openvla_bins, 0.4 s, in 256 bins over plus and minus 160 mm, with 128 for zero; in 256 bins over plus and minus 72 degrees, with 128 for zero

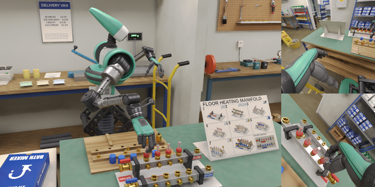R 25 235 1129, -2 95 31, 56 27 -78, 21, tips 14 28 125, 24 65 125, 6 64 125, -10 40 64, -22 40 56. L 93 -139 1898, -26 95 -19, -86 -14 50, 96, tips 15 12 123, 21 -106 124, 4 -106 125, -13 -107 122, -28 -104 102. Base. Camera 724, 1 -95 -31

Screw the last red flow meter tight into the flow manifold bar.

128 129 127 129 52 103 54 128 128 128 128 128 128 128 128 128 128 128 129 128 128 130 128 128 128 128 128 128 255 128 128 128 128 128 128 128 128 128 128 128 128 128 128 128 128 128 128
